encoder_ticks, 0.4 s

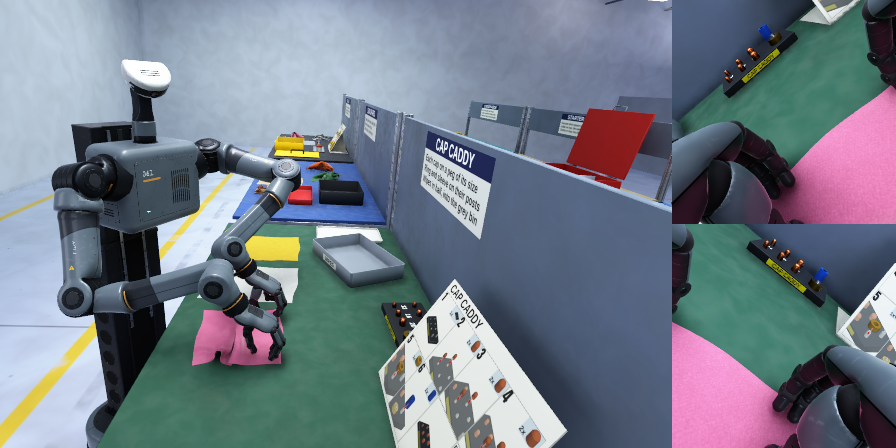R joints 14 22 -23 105 26 -70 2, 578 -135 21, 1 1 -100, 87 49 1, 30, tips 17 24 123, 26 70 125, 6 70 124, -15 70 121. L joints 80 33 -106 113 43 -87 140, 491 6 19, 1 0 -100, -87 -50 -1, 30, tips 17 -24 124, 26 -70 124, 6 -70 125, -13 -41 66. Torso joints 667. Base. Camera 1086 -833 665, -40 86 -33, 90 44 6
2209,2295,1792,3245,2338,1249,2076,30,17,24,123,26,70,125,6,70,124,-15,70,121,2960,2422,844,3332,2540,1054,3637,30,17,-24,124,26,-70,124,6,-70,125,-13,-41,66,667,0,0,2048

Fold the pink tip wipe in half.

2206,2294,1790,3238,2337,1259,2073,30,16,23,124,25,70,125,6,70,124,-15,70,121,2956,2418,841,3325,2534,1058,3638,30,17,-23,124,26,-70,125,6,-70,125,-13,-41,67,666,0,0,2048
